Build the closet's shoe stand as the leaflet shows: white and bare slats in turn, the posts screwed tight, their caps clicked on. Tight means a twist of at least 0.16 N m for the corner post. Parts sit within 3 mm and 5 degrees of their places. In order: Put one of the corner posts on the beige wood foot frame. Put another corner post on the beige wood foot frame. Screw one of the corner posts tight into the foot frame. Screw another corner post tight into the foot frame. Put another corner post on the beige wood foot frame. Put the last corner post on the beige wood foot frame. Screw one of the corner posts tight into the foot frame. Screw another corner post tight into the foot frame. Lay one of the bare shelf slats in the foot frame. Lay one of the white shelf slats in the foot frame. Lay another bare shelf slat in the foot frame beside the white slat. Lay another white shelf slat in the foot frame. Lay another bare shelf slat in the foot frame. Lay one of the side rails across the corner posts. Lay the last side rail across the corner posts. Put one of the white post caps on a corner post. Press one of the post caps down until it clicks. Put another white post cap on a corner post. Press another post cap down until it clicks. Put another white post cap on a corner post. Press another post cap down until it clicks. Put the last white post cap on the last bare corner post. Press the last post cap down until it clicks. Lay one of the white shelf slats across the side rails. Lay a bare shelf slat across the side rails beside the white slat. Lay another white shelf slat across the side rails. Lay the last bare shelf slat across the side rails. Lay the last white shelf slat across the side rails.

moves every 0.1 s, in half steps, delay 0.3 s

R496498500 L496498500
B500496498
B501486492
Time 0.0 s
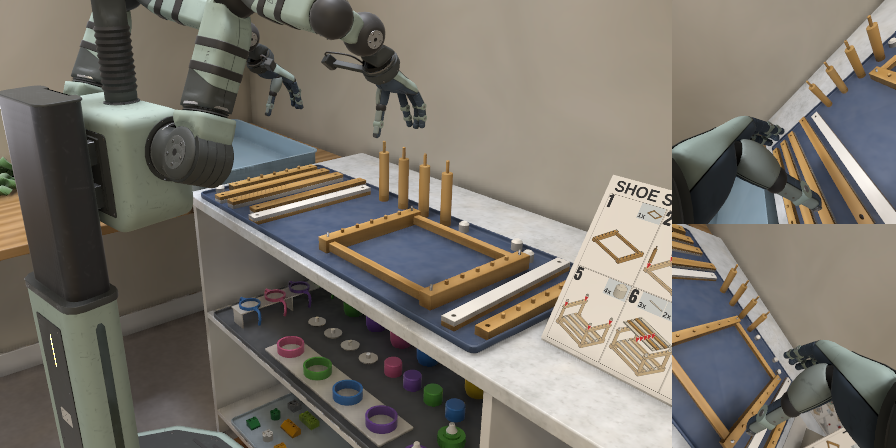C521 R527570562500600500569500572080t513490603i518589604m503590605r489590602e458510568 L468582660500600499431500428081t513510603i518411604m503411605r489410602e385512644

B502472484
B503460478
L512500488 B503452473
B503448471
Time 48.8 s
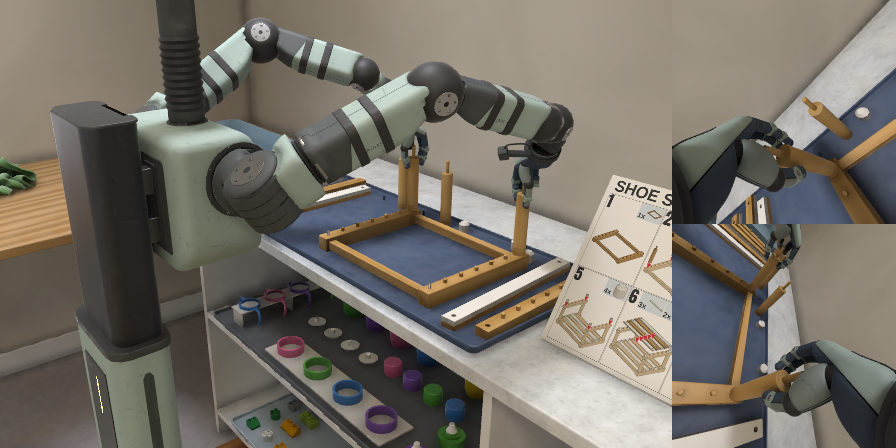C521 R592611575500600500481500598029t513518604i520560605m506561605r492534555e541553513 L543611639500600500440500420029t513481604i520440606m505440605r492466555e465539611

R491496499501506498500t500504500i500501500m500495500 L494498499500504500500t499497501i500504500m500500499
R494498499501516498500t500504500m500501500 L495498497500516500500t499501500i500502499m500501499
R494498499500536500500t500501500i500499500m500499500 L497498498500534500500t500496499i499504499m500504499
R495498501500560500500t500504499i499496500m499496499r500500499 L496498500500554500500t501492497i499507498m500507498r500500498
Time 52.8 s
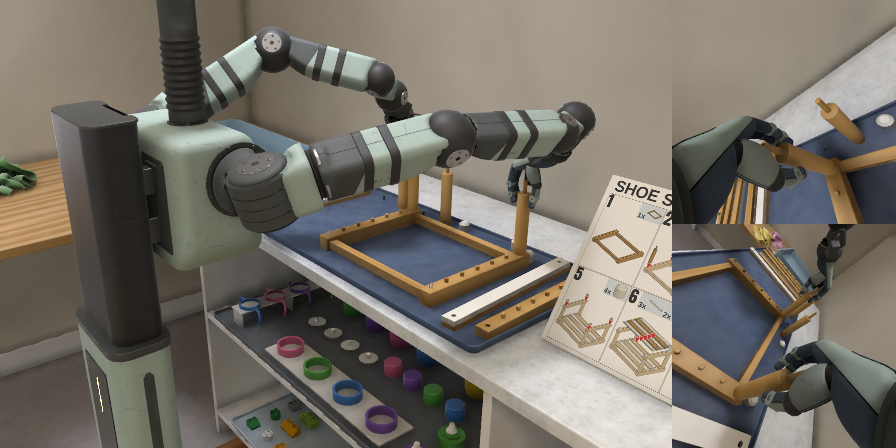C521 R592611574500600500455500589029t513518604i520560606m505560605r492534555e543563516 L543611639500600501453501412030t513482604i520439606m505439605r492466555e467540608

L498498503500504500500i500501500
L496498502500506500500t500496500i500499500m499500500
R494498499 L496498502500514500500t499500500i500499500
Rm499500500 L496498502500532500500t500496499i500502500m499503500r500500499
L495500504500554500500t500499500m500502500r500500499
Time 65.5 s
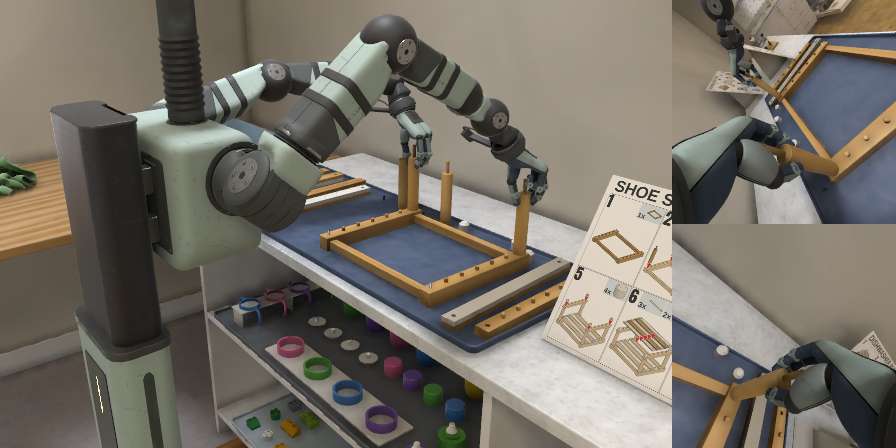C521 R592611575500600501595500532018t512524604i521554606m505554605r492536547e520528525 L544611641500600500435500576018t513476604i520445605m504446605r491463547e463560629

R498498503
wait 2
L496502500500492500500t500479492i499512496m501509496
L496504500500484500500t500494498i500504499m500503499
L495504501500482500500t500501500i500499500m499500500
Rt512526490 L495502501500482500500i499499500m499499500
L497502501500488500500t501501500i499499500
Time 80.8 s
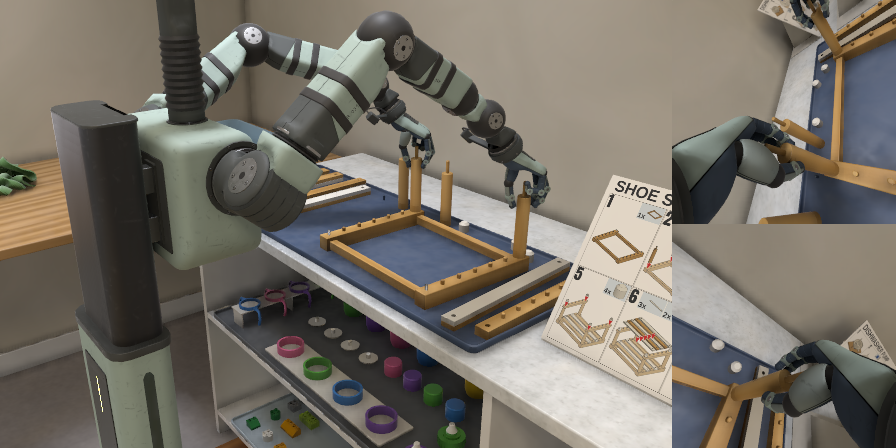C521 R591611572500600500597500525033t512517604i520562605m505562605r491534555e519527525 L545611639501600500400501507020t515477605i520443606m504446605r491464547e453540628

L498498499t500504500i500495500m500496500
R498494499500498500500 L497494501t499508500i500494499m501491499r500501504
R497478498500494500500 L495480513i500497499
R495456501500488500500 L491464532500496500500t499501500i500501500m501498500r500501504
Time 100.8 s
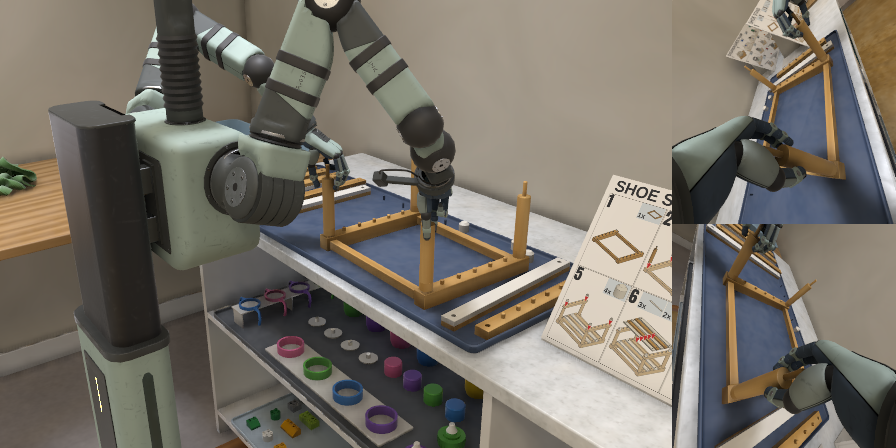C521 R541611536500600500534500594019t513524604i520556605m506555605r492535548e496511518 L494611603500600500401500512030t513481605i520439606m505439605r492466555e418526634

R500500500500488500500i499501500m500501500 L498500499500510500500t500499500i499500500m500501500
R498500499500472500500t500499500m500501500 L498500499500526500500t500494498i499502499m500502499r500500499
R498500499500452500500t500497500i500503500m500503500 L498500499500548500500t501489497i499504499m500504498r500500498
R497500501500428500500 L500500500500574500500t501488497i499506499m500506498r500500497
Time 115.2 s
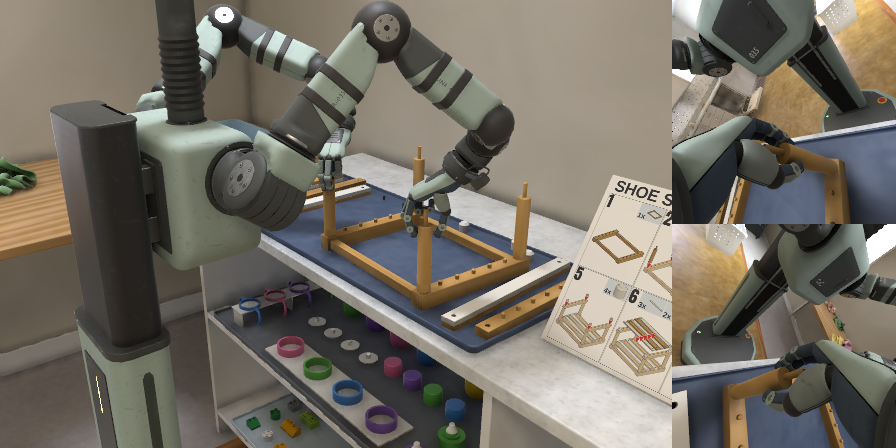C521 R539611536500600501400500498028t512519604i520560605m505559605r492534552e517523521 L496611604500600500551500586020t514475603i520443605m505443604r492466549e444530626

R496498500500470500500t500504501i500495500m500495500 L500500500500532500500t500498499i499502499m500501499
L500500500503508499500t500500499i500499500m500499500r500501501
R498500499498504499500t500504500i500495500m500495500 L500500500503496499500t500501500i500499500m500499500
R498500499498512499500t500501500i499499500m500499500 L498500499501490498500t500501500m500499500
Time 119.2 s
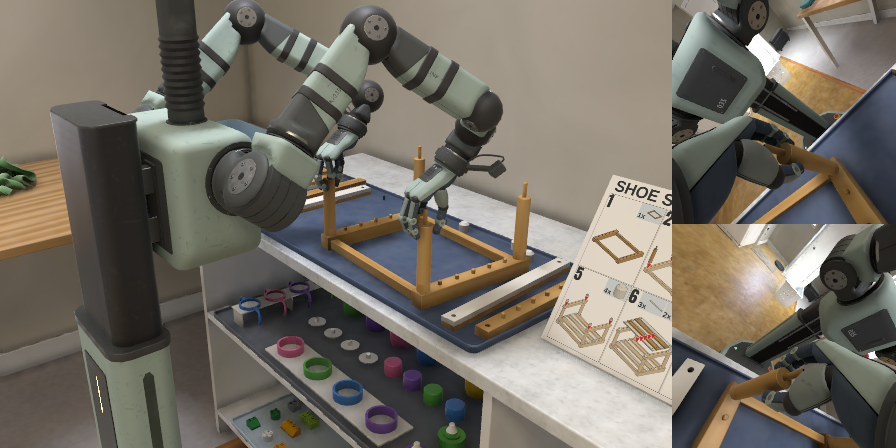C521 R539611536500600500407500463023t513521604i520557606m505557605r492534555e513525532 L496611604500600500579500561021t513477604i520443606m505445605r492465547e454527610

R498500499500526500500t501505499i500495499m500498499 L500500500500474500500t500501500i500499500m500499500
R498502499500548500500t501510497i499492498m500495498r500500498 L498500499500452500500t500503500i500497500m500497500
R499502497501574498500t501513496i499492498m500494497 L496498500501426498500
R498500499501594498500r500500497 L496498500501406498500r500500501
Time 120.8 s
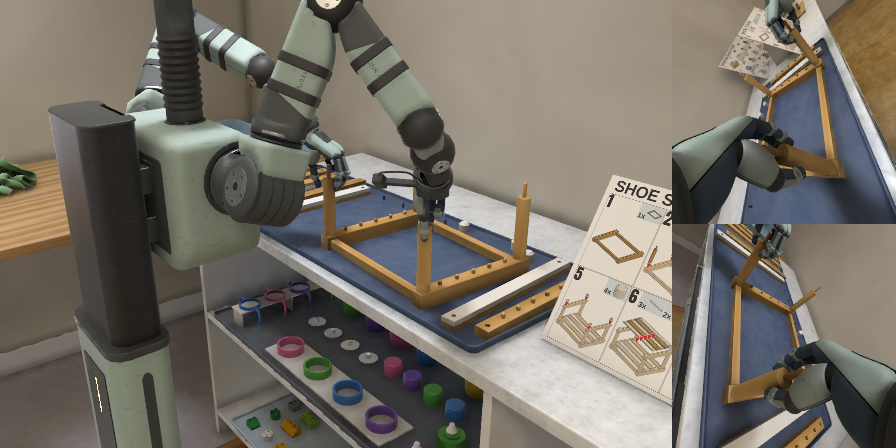C521 R539611536500600500532500595019t513523604i520555606m506555605r492535548e498511518 L494611604500600500402500520029t512481604i520440606m505440605r492466555e416527636

L501500498
L500500500
R499500497500500500500
hold
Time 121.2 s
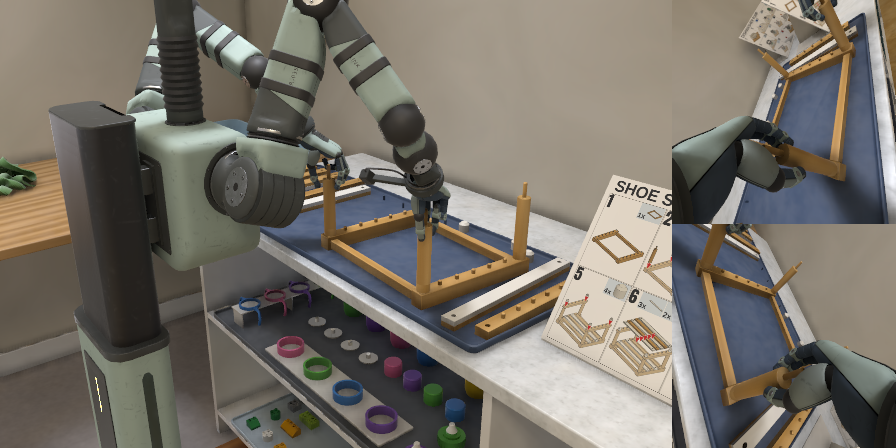C521 R539611535500600501545499590019t514523604i520556606m506555605r492536547e495511521 L494611604501600500400501506029t512481604i520440606m505440605r492466555e418525633

hold
hold
R498502499498496499500t500509498i499493498m499496498 L501500498t500499500i500503499
Rt500504499i499497499m500498499 L502500497500502500500t500496500i500506499m501504500
R499502497497494501500t501500500i500501500m501500500 L501500498500506500500t500495500i500506500
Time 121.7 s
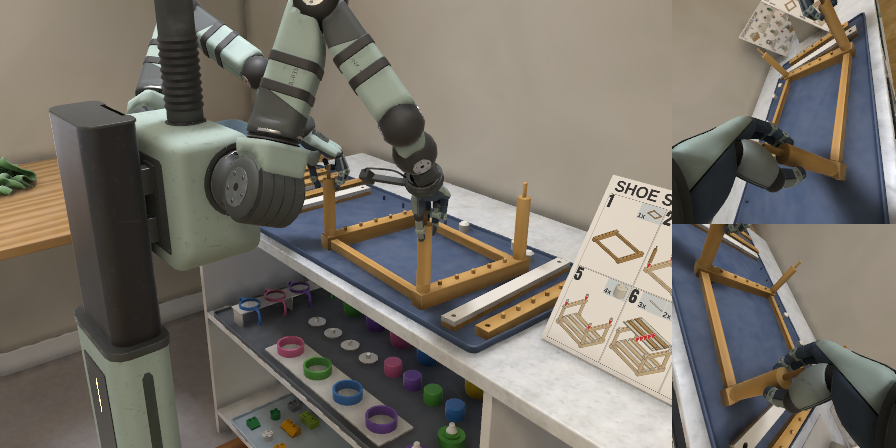C521 R539611535500600501545499589019t514523604i520556606m506555605r492536547e494511521 L494611604500600500400500506029t512481604i520440606m505440605r492466555e417525633

R499502497499488502500t500499500m501501500 L501500498500510500500m500505500
R498502499500472500500i500501500m500501500 L498500499500526500500t500499500i499498500m500505500
R498502499500452500500t500499500m500501500 L498500499502546501500t500496499i499502499m500501499
R497500501500426500500t500498500i500502500m500502500 L500500500501572503500t501491498i499505499m500502499r500500498
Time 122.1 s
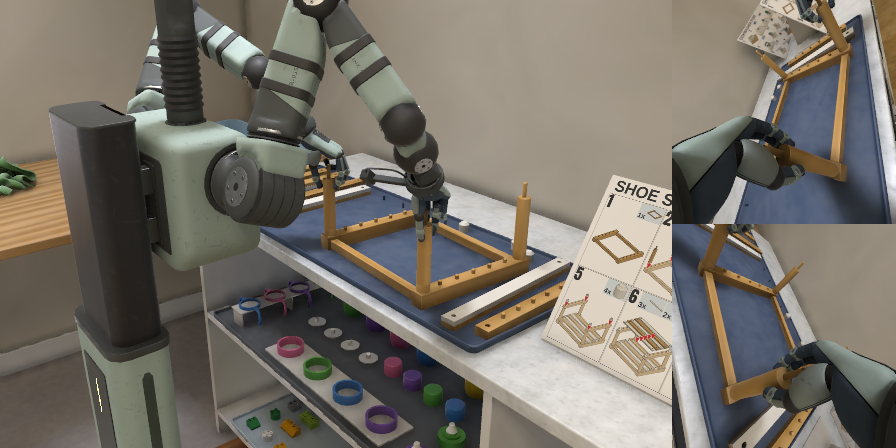C521 R539611535500600500541500591022t514522604i520557606m506556605r492536547e495511521 L495611604501600500401501511022t513478604i521444606m506443605r492466555e417526634

R497498501500406500500t500497500i500503500m500503500 L501498498499594502500
R498498499500398500500i500502500e560528493 L501498498500604500500m500503499r500500497
R500498500500396500500t499499500i500501500m500502500r500499503 L501498498501606498500t500490497i499505498m500504498
R499498502500396500500t499499500r500499504 L500498500500606500500t500489497i499506498r500500498
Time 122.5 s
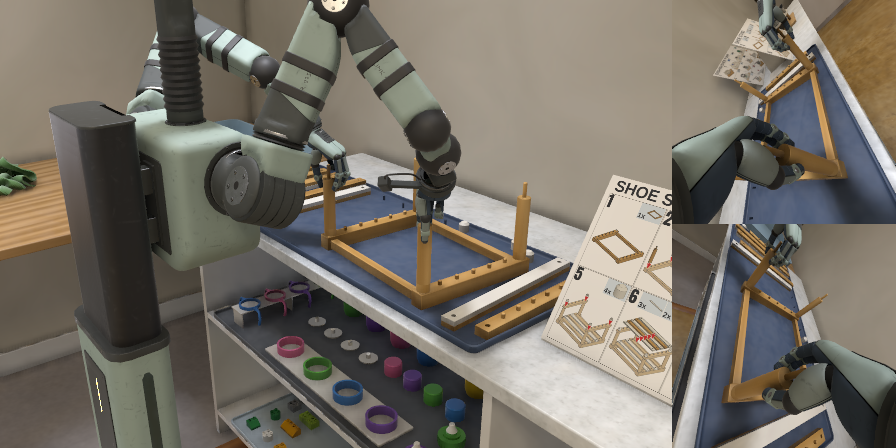C521 R539612536500600500490500599026t514520604i520560606m506558605r492536547e505514515 L495611604499600500418499558021t513477604i520444606m505444605r492466554e416532640

R496498500500396500500r500499505e540530507 L500498500500606500500t499488497r500500498
R496498500499398502500m499500500r500499505 L501498498500604500500t499489497r500500498
R497498498500398500500r500499504e522524522 L499498497502606501500r500500498
R497498501500398500500e507518532 L499498497502606501500r500500498
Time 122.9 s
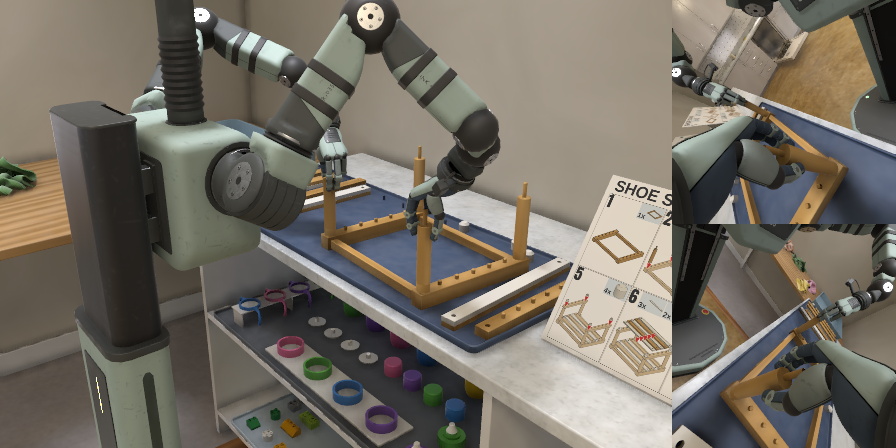C521 R539611536500600500422500562029t513519604i520560606m506560605r492535551e515520517 L495611604500600500485500599020t514477604i520444605m505445604r492466551e430532637

R496498500500400500500 L499498497502602501500
R496498500500418500500 L499498497502584501500
R495498501497442501500t499501501i499497500m500498500e478510545 L498498499501560498500t499492498i499505499m500503499r500499499
R496498500498472499500t499504501i500494500m500495500 L498498499501530498500t500497500i500502500m500501500r500499500
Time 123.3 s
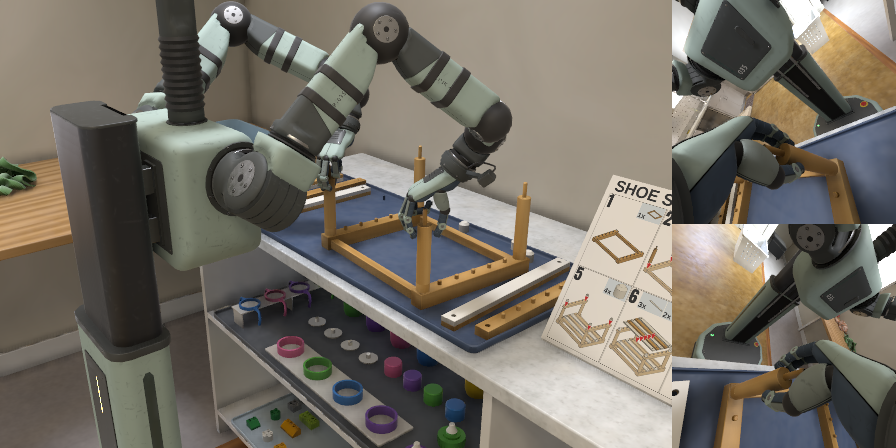C521 R539611537500600501401500490029t513519604i520560606m505560605r492534555e516524525 L496611604500600499559501581020t514477604i520444605m505444604r492466549e449528619

Rt500505500i500494500m500495500 Lt500501500i500500499m500500499r500500501
R498500499500504500500t500506500i500495500m500495500 L500498500502496501500i500499500m500499500r500501501
R500500500500510500500t500504499i499497499m500499499 L500498500502490501500t500501500
R498500499500526500500t501509497i499495498m500498498r500500499 L498500499500472500500t500501500i500499500m500499500
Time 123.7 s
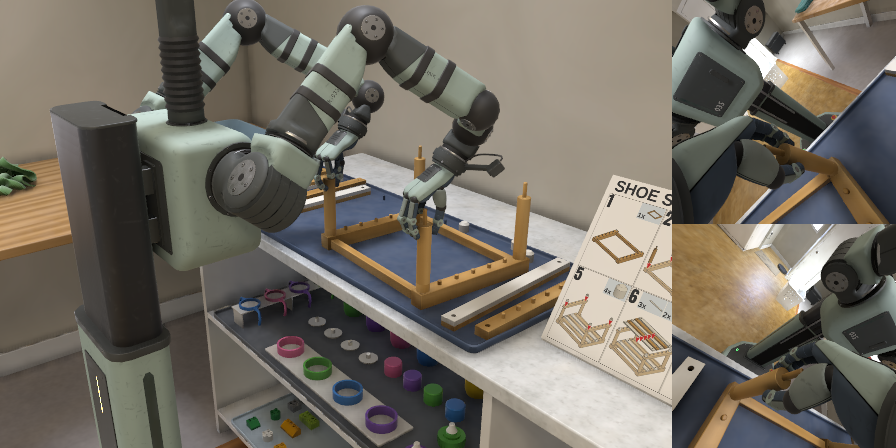C521 R538611537500600500407500464023t513521605i520556606m505556605r492534555e512525532 L496611604500600500579500561022t514478605i520443606m505444605r492465549e454527610

R498500499500548500500t501513496i499493497m500495497r500500497 L498500499501450498500t500503500i500498500m500498500
R498500499501574498500t502512497i499493498m500495498 L498500499501424498500
R498500496501594498500t502512497i499492498 L497498498498402499500m500499500
R497500498500602500500t503511497m500495499r500500498 L494498499498392499500r500500501e409528598
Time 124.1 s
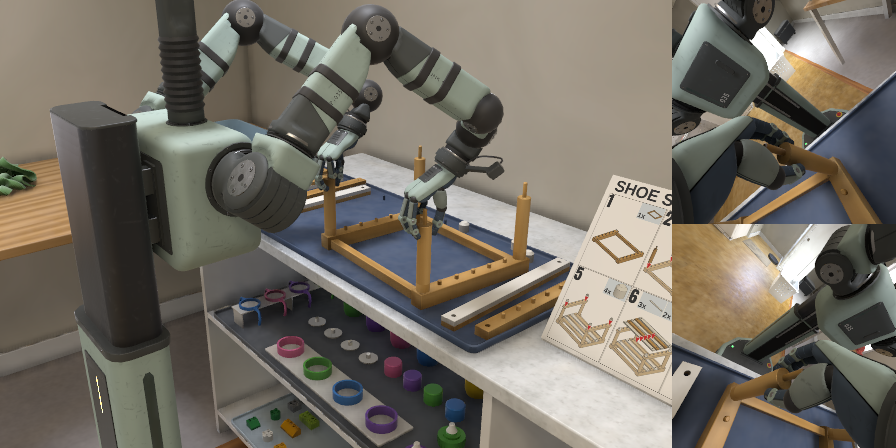C521 R539611537500600500401500483019t512523604i520556605m505555604r492534554e515524525 L496611604500600500564500577025t514479604i520441606m506442605r492466549e450528617

R498502499502604501500r500500498 L495498501500388500500t499501500m500499500r500500504
R499502497501602498500 L496498500500390500500r500500505
R499502495500604500500t503512497r500500498 L497498498499390497500
R498502496500604500500 L497498498499390497500r500500502
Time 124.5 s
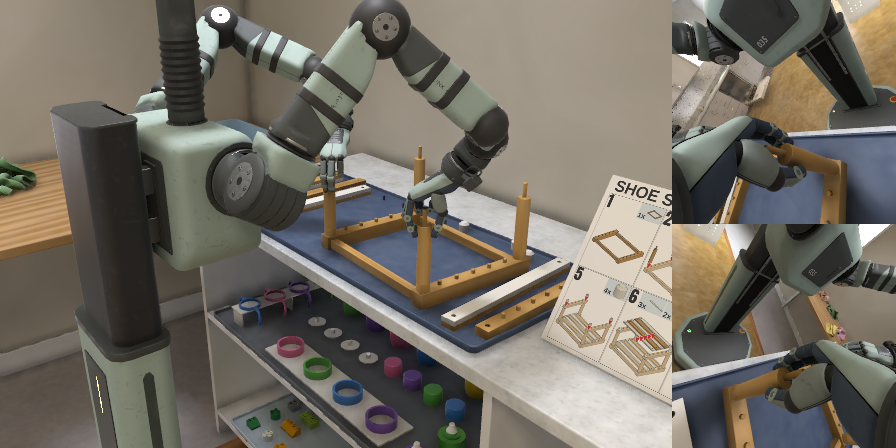C521 R539611536500600500422500563019t512523604i521555605m505555605r492534551e516519509 L495611604499600500480500598029t513481604i520440606m506440605r492466552e432533636

R499502495500604500500e451472502 L498498499500390500500r500500501
R499504495500604500500t504512497i498493498r500501498e447480560 L498498499500390500500r500500501
R500504496498600499500e448496606 L498500499499394497500
R500502496498582499500e453506602 L498500499499414497500
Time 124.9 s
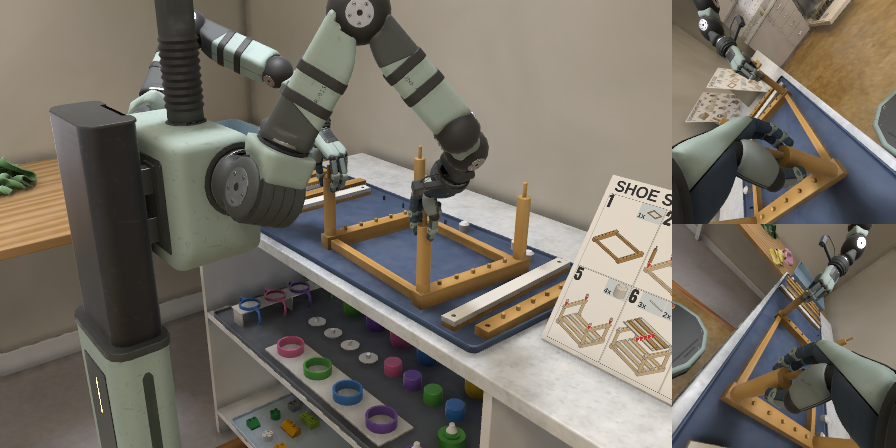C521 R539611536500600500480500598019t511523604i521555605m505555605r492534549e506512504 L495611604499600500420499560029t513481604i520440606m506440605r492466554e416533641

R499502497501558498500t502509498i499494499m500496499r500501500 L501498498501438498500
R499502497500530500500t500503500i500498500m500499500r500500501 L502498497500466500500
Rt499500500i500501500m500501500
R499502497498496499500t499499500m500501500r500499500 L499498497500498500500
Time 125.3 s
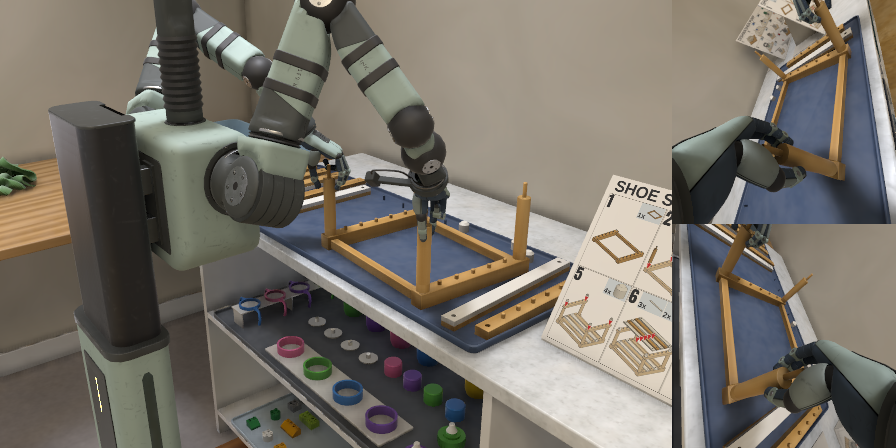C521 R539611536500600501543499590019t513523604i520556606m505555605r492535548e496511521 L495611604500600500400500497029t513481604i520440606m506440605r492466555e419524632

R498502499498488499500m500501500
R498502499500470500500t500499500i500500499m500501500
R498500499500448500500t500497500i500503500m500503500e540508479
R498498499500422500500m500503500 L499500497
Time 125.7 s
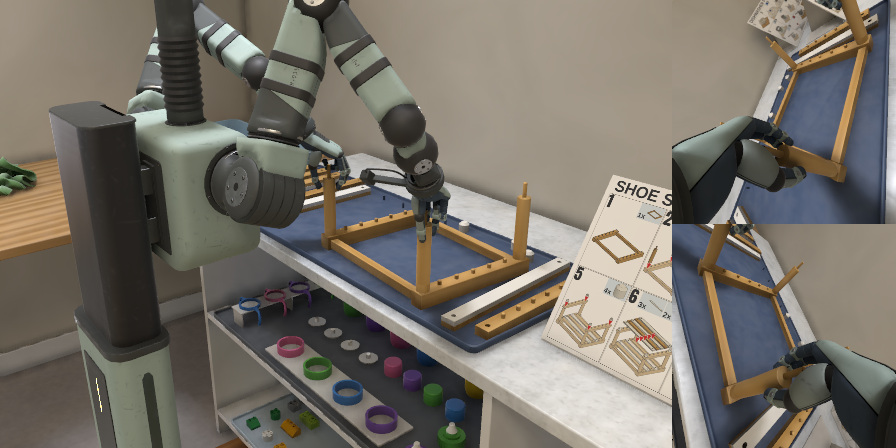C521 R539612536500600500539500592023t512522604i520558606m505557605r492534548e495512521 L495611604500600500400500494029t513481604i520440606m506440605r492466555e420523630

R498498499500402500500
R499498502500392500500r500500502
R499498502500390500500r500499504e557534510
R496498502500390500500r500500506e550534510
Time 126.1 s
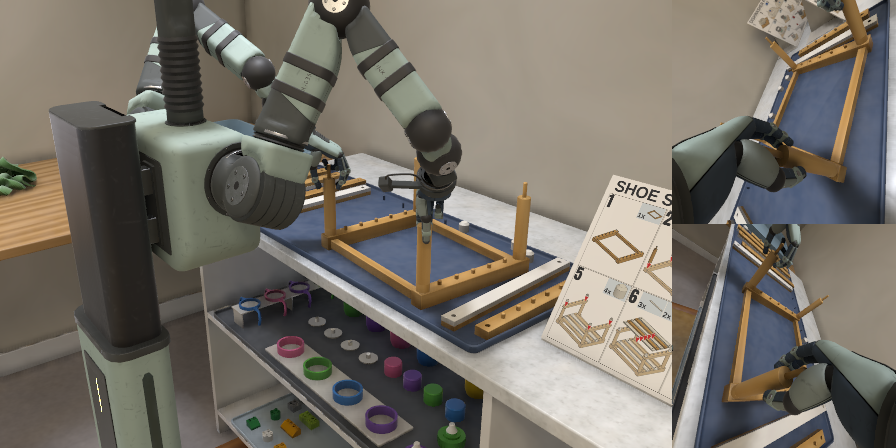C521 R539612536500600500477500597028t512519604i521561606m505560605r492534548e506514516 L495611604500600500400500494029t513481604i520440606m506440605r492466555e420523630

R495500501500390500500t501499500m500501500e538528506
R496498500500390500500r500500503e528524512
R496496500500392500500i499500500r500500502e515522527
R497496501498392499500
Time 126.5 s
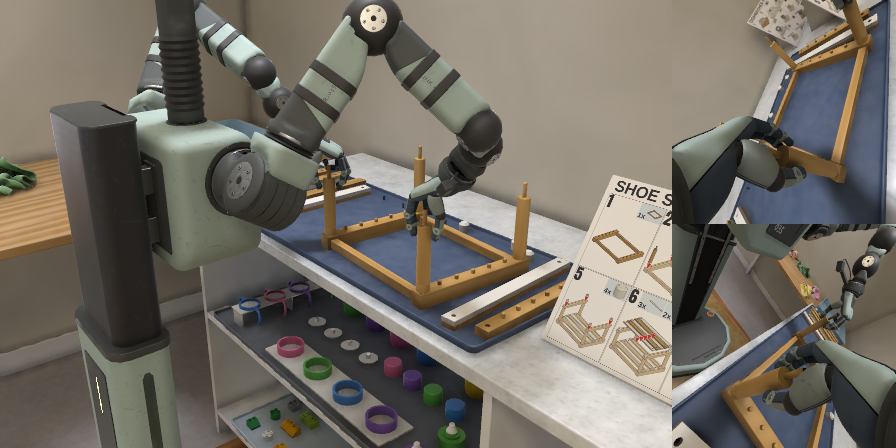C521 R539612536500600500412500548029t512519604i521561606m505560605r492534554e516521517 L495611604500600500400500494029t513481604i520440606m506440605r492466555e420523630

R496498502498394499500e476518574
R494498503499414502500
R495496501499438502500
R497498498500468500500
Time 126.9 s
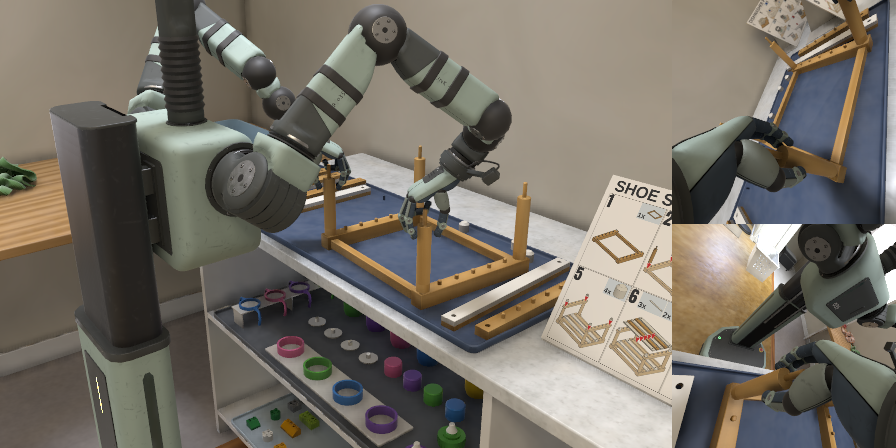C521 R539611537500600500402500478030t513518604i520561606m505561605r492534555e515525528 L495611604500600500400500494029t513481604i520440606m506440605r492466555e420523630

R498500496500490500500
hold
hold
hold
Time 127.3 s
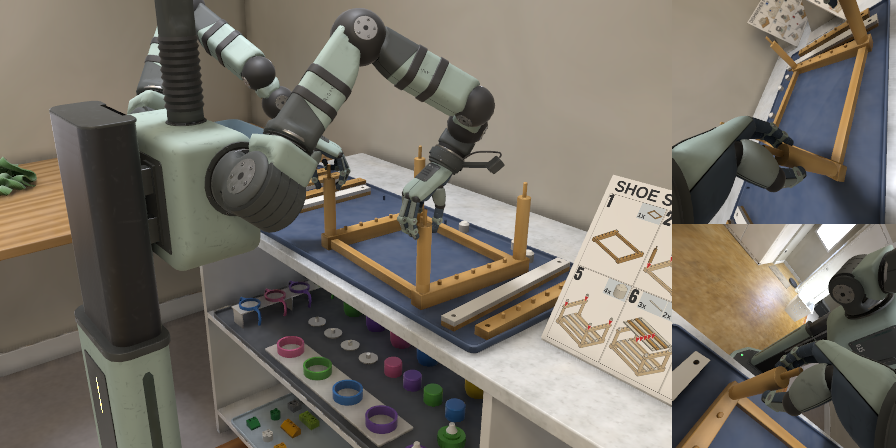C521 R538611537500600500413500450030t513518604i520561606m505561605r492534555e509527537 L495611604500600500400500494029t513481604i520440606m506440605r492466555e420523630

hold
R499500497 Lt500497500i500505499m500503500
R500500496 L497500501t500493500i500506499m500506500
R500500496 Lt500496500i500506500m500506500
Rt500502500i500497500m500498500 Lt500496500i500499500m500499500
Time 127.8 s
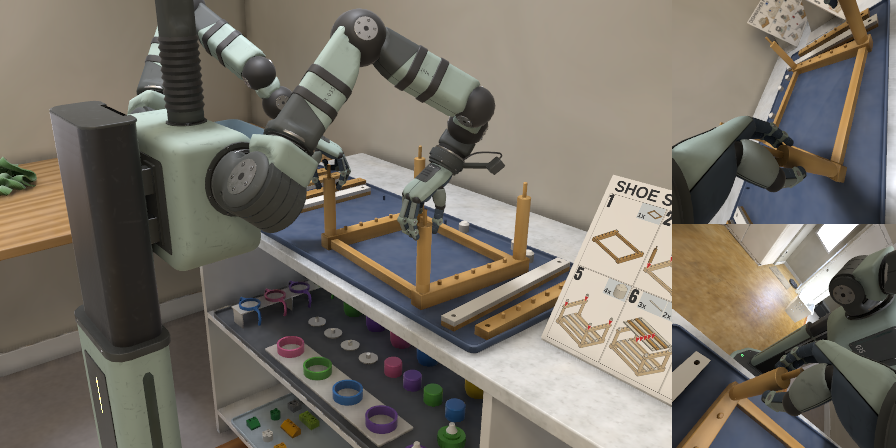C521 R538611537499600500413499451030t513518604i520561606m505561605r492534555e510527537 L495611604500600500400500494029t513481604i520440606m506440605r492466555e420523630

Rt500505500i500494500m500495500 Lt500495499i499502500m500502499
Ri500494500m500495500 L498500499500502500500t501483495i498508498m499508497r500500498
Rt500505500i500494500m500495500 L498498499500508500500t503474489i498514495m499514494
Rt500499500i500499500m500497500 L498498499500516500500t503472488i498515495m499514494r500500497
